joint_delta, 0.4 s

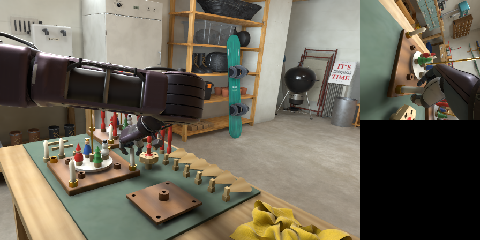R joints 79 62 -100 97 127 -42 -110, 492 -184 88, 47 17 -87, -34 94 0, 13, tips 13 22 104, 13 57 106, 5 37 63, -8 34 55, -18 33 50. Torso joints 620. Base. Camera -209 -584 422, 91 32 -26, 34 -94 6

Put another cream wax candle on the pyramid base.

R616491474576386514791502t500498500i500500500m500500500r500501499l500500500 B500500500
